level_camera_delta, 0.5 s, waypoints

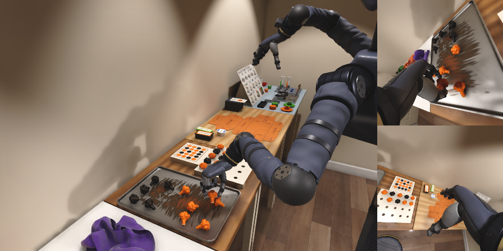R 329 197 1118, 0 100 0, -66 0 75, 96, tips 15 -12 123, 21 106 124, 4 106 125, -13 107 122, -28 104 102. L 89 598 770, -2 97 -26, 100 0 -6, 20, tips 15 -23 124, 16 -71 125, 6 -44 67, -10 -40 60, -21 -40 54. Base. Camera 673, 0 40 92, 100 -1 0

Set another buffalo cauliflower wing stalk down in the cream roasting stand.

R500500500 L516470635580483502485t501492498i501508498m500499496r500499497l499499497 B500500500
